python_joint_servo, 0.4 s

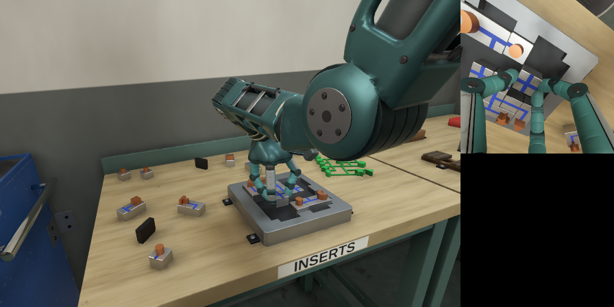R joints -12 20 73 -43 -98 -88, 488 5 61, -2 -6 -100, -9 99 -6, 21, tips 0 -39 153, 8 5 149, -8 5 149. Torso joints 842. Base. Camera 15 224 366, 90 -24 -36, -27 -96 -5
arm.servo_j([-0.215, 0.356, 1.267, -0.753, -1.708, -1.531])
arm.gripper.move(0.021)
arm.move_thumb(0.000, -0.039, 0.153)
arm.move_index(0.008, 0.005, 0.149)
arm.move_middle(-0.008, 0.005, 0.149)
torso.move(0.842)
base.move(0.000, 0.000, 0.000)

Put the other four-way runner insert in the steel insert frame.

arm.servo_j([-0.212, 0.362, 1.195, -0.749, -1.658, -1.488])
arm.gripper.move(0.007)
arm.move_thumb(0.000, -0.026, 0.149)
arm.move_index(0.001, 0.001, 0.146)
arm.move_middle(-0.001, 0.000, 0.145)
